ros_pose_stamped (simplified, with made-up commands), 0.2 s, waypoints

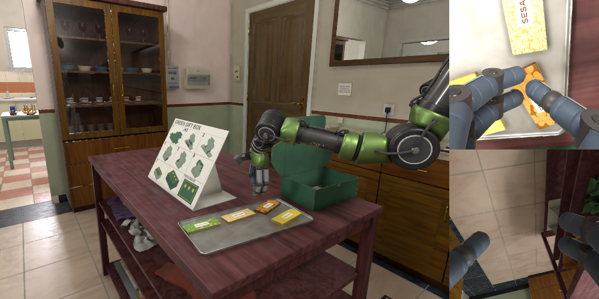R 436 -251 200, 35 17 -92, -6 98 16, 60, tips 0 -39 145, 12 38 147, -12 38 146. L 537 481 87, 0 0 -100, 97 -24 0, 0, tips 0 10 145, 12 -8 147, -12 -7 147. Base. Camera -120 1032 431, 82 -53 -24, -54 -84 1
right_pose: {position: {x: 0.4362, y: -0.2505, z: 0.2001}, orientation: {x: -0.017, y: 0.980, z: 0.086, w: 0.180}}
right_gripper: {position: 0.0603}
right_thumb: {thumb_x: 0.0000, thumb_y: -0.0394, thumb_z: 0.1454}
right_index: {index_x: 0.0115, index_y: 0.0382, index_z: 0.1470}
right_middle: {middle_x: -0.0115, middle_y: 0.0377, middle_z: 0.1464}
left_pose: {position: {x: 0.5366, y: 0.4810, z: 0.0868}, orientation: {x: -0.787, y: -0.618, z: 0.000, w: 0.001}}
left_gripper: {position: 0.0003}
left_thumb: {thumb_x: 0.0000, thumb_y: 0.0100, thumb_z: 0.1453}
left_index: {index_x: 0.0115, index_y: -0.0077, index_z: 0.1467}
left_middle: {middle_x: -0.0115, middle_y: -0.0071, middle_z: 0.1467}
base: {forward: 0.0000, left: 0.0000, turn_left: 0.000}

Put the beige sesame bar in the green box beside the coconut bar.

right_pose: {position: {x: 0.4361, y: -0.2507, z: 0.2001}, orientation: {x: -0.017, y: 0.980, z: 0.086, w: 0.181}}
right_gripper: {position: 0.0601}
right_thumb: {thumb_x: 0.0000, thumb_y: -0.0392, thumb_z: 0.1456}
right_index: {index_x: 0.0115, index_y: 0.0380, index_z: 0.1470}
right_middle: {middle_x: -0.0115, middle_y: 0.0379, middle_z: 0.1470}
left_pose: {position: {x: 0.5390, y: 0.5111, z: 0.0887}, orientation: {x: -0.760, y: -0.650, z: 0.000, w: 0.001}}
left_gripper: {position: 0.0273}
left_thumb: {thumb_x: 0.0000, thumb_y: 0.0263, thumb_z: 0.1453}
left_index: {index_x: 0.0115, index_y: -0.0256, index_z: 0.1467}
left_middle: {middle_x: -0.0115, middle_y: -0.0250, middle_z: 0.1467}
